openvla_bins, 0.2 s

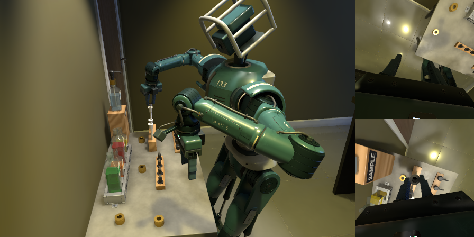R -152 -89 1557, -11 78 61, 82 -27 50, 25. L 31 143 820, 3 90 44, -25 -42 87, 68. Base. Camera 821, -3 -89 -45

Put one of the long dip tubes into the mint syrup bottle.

128 119 123 128 128 128 51 128 128 128 128 128 128 157 128 128 128
